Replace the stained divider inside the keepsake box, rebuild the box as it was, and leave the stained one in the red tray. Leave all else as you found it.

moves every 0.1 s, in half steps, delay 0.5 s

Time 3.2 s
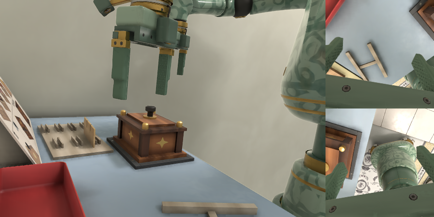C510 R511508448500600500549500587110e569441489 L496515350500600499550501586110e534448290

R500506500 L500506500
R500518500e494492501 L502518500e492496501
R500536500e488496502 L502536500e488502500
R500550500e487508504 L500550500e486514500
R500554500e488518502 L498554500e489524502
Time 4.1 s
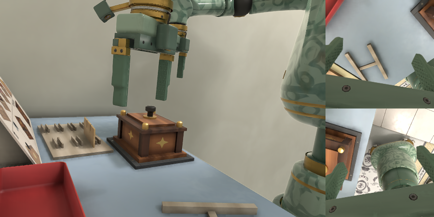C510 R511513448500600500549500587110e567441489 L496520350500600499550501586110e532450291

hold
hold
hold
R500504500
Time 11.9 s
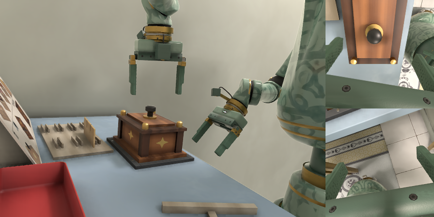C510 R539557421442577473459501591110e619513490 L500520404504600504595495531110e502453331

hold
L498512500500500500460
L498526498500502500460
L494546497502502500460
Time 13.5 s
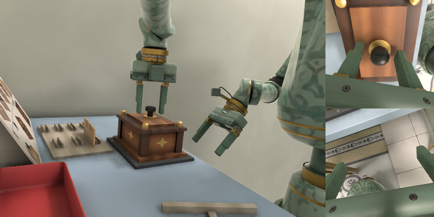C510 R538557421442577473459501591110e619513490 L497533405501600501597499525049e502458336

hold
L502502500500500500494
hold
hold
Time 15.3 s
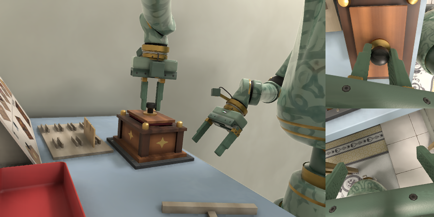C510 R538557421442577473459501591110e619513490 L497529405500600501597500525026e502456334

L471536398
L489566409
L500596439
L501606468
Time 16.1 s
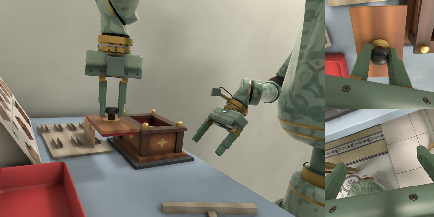C510 R539557421442577473459501591110e619513490 L478536373500600501597499525026e510456314

hold
hold
L500502500
hold
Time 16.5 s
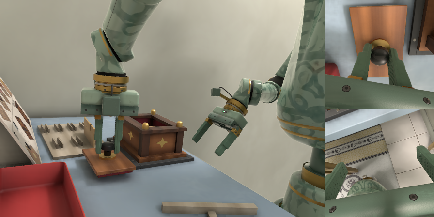C510 R538557421442577473459501591110e619513490 L478551371500600500597500525026e510462316

hold
L502502500
hold
hold
L500490498
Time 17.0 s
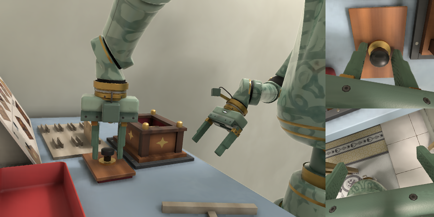C510 R538557421442577473459501591110e619513490 L478553372500600500597500525039e510463317

L500474500
L500450502
L501430508500500500488
L502420535
L503426565
L504446596
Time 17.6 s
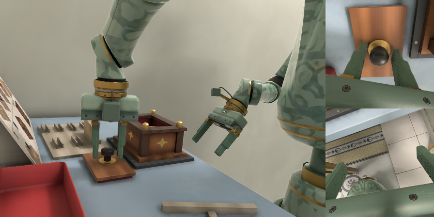C510 R538557421442577473459501591110e619513490 L478550372500600500597500525039e510462316

L503466612
L504476618
L503480614e469490598
L503488604e478492592
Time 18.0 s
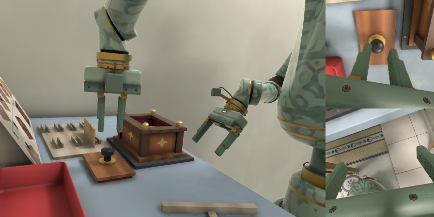C510 R539557421442577473459501591110e619513490 L478535378500600501597500525027e508456317

L504500584
L504514551
L503522521
L499518504
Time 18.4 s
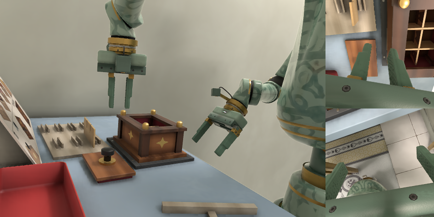C510 R538557421442577473459501591110e619513490 L479529399501600500597499525027e503456330

hold
hold
hold
L500510498
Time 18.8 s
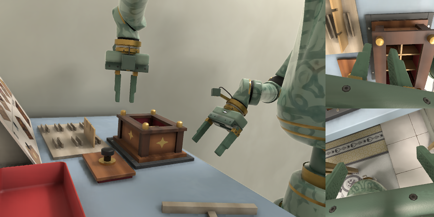C510 R539557421442577473459501591110e619513490 L479530414501600500597499525027e500457347

L500520498
L502528498
L502530500
L500528500
L500524500
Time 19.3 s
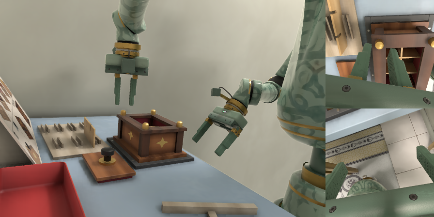C510 R539557421442577473459501591110e619513490 L479531414500600500597500525027e500458347

hold
L500506500
L502504500500500500473
hold
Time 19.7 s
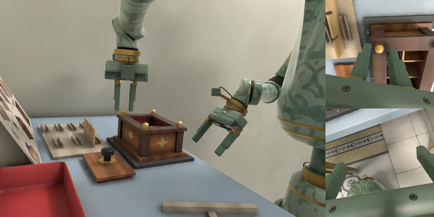C510 R538557421442577473459501591110e619513490 L479536414500600500597499525027e500461348

hold
hold
hold
hold
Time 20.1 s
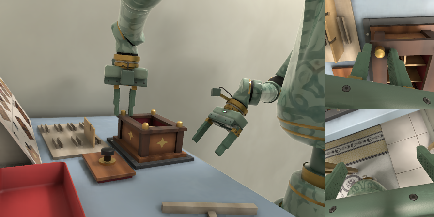C510 R539557421442577473459501591110e619513490 L479538414500600500597500525027e501461348

L500504498504500503500
L500504498508500503500
L500504500515500505500
L500502498519500505500
L502504498520500503500
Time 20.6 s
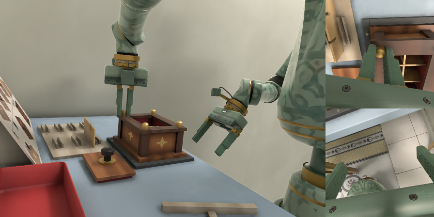C510 R539557421442577473459501591110e619513490 L479538414500600500597499525013e501461348

L500502498516500503500
L500498498
L500494500500500500500
L502490502494500499500
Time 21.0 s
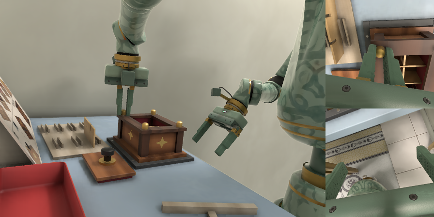C510 R539557421442576473459501591110e619513490 L479538414497599510597500525013e501462343

L502492500492500499500
hold
L500500500
hold
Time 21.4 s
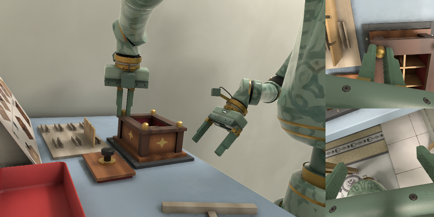C510 R538557421442577473459501591110e619513490 L479537414496599516597499525013e502463339

hold
L500492500496500499500
L500482502490500498500
L491476517485500495500
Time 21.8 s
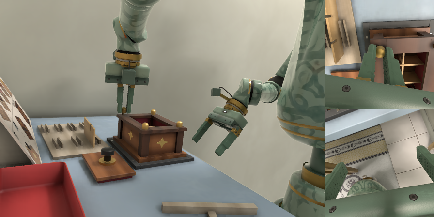C510 R538557421442577473459501591110e619513490 L479536414497599512597500525013e501462341

L482486533481500495500
L473524554
L469566564
L475596553
L484602534
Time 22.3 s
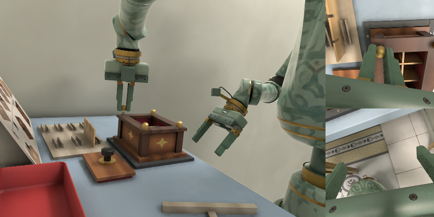C510 R538557421442577473459501591110e619513490 L479533414498600508597500525013e500459345

L491588517
L497566508
L498544502
L500528500502500500513
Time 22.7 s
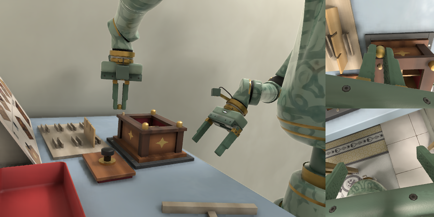C510 R538557421442577473459501591110e619513490 L473540425501600500597499525013e502466364

hold
hold
hold
hold
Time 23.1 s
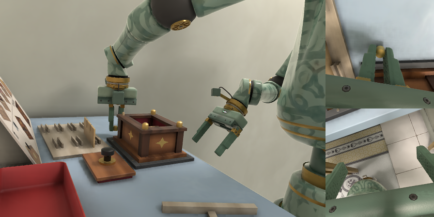C510 R538557421442577473459501591110e619513490 L472557428500600501597499525013e507474372

hold
L500492500
L500478500
L502452498e479466480
L509432497
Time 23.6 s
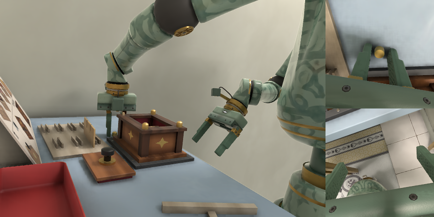C510 R538557421442577473459501591110e619513490 L471559428500600501597499525026e507475372

L525414496
L548410494498500500500
L574426492
L593448489
L597468490
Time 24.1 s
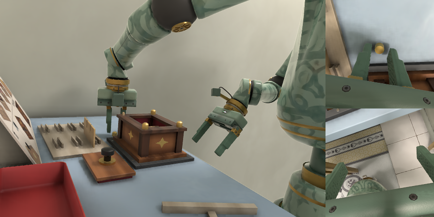C510 R538557421442577473459501591110e619513490 L472554428500600502597499525026e505472370

L585480490
L562490492
L539496494
L518500499
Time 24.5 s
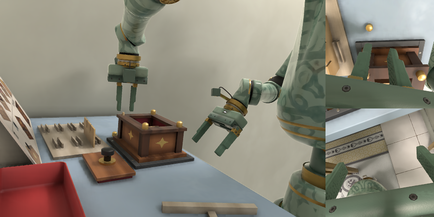C510 R538557421442577473459501591110e619513490 L483535427499600501597500525026e500460358

hold
L502502500
hold
hold
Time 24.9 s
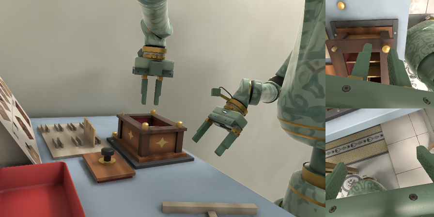C510 R539557421442577473459501591110e619513490 L498531426500600501597500525026e500458355

L500510500
L500520500
L500530500
L500534500
L500530500
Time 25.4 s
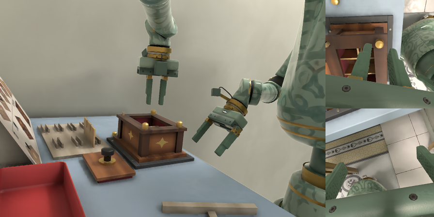C510 R538557421442577473459501591110e619513490 L500531425500600501597500525026e500458355

L500524500
L502514498
hold
L502506500498500500474
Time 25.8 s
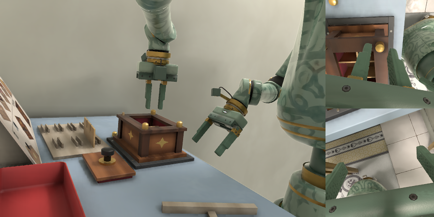C510 R538557421442577473459501591110e619513490 L499535425500600501597499525026e500460355

hold
L500504500500500500500
L500504498
hold
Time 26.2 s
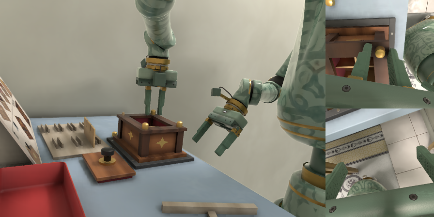C510 R539557421442577473459501591110e619513490 L499538425500600501597500525026e501462356

hold
L500504500504500501500
L500504500508500503500
L502504498515500505500
